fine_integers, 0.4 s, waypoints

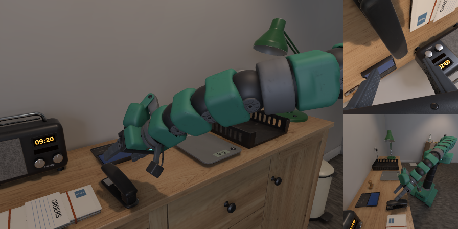R 945 -11 98, 74 -27 -62, 58 71 39, 72. Camera 718 493 388, 18 -93 -32, -98 -18 -1
94480,-1057,9776,9362,20331,905,7200

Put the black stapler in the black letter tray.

96038,596,4627,9270,20442,869,7200
